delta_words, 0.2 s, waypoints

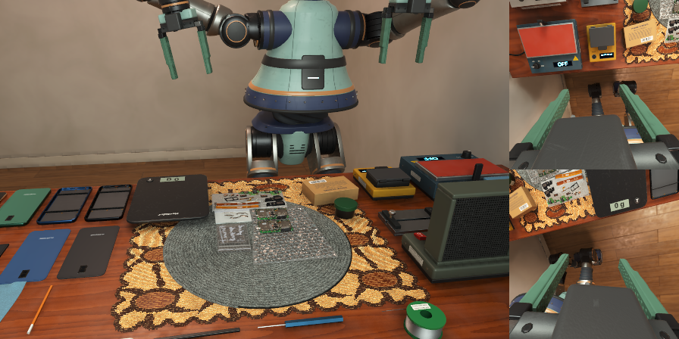R -154 167 973, 19 98 -1, -96 18 19, 80. L 343 129 945, 0 100 0, -99 0 -14, 80. Camera 1186, 0 40 92, 100 -1 0

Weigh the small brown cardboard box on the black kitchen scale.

R left 7 down 22 near 7 tipaway 2 cw 12 tipright 7 L right 0
